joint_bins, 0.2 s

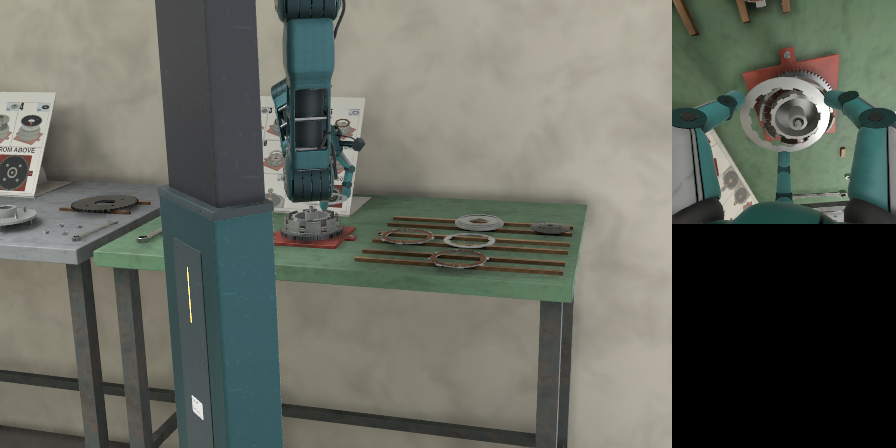R joints -67 5 122 -39 -105 -130, 264 270 941, 1 0 -100, -100 1 -1, 103, tips 0 -59 153, 52 30 153, -52 30 153. Torso joints 743. Base. Camera -745 -1385 1404, 51 82 -26, 84 -54 -3

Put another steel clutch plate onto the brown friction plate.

115 126 128 123 123 138 151 128 128 128 128 128 128 128 128 128 128 128 128 128
